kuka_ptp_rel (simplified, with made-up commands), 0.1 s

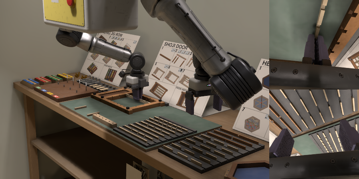R joints 14 47 -51 128 39 -95 -15, 303 -220 153, 0 0 -100, -96 26 0, 94. L joints 27 46 -59 86 51 -69 -55, 439 331 36, 0 0 -100, 100 0 0, 5. Torso joints 624. Base. Camera -652 -1125 581, 57 78 -27, 80 -59 -1

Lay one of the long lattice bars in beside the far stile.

L: GRIP(19.5)
